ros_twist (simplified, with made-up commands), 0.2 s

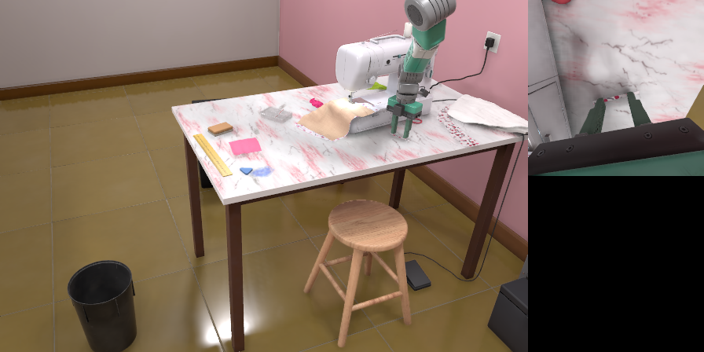R 255 -29 773, 0 0 -100, 36 -93 0, 40. Base. Camera -766 -1265 1530, 32 79 -52, 93 -37 0

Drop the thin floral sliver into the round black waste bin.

twist: {linear: {x: -0.001, y: 0.000, z: -0.023}, angular: {x: 0.00, y: 0.00, z: 0.00}}
gripper: {position: 0.040}
cmd_vel: {linear: {x: 0.000, y: 0.000}, angular: {z: 0.00}}
